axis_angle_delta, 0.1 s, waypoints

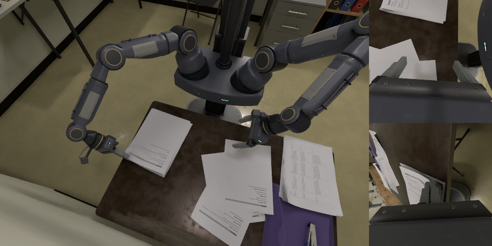R 598 -290 32, -3 70 -71, 3 -71 -70, 2. L 387 152 140, -1 -59 -81, -100 1 0, 110. Base. Camera 778 60 834, -46 -17 -87, -32 95 -1

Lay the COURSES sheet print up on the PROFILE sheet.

right position: -0.1 0.6 0.0; rotation: -0.02 0.38 0.92 0.3; gripper: 1.2
left position: 0.0 0.1 0.0; rotation: -0.01 0.63 0.77 0.6
base: 0.0 0.0 0.0
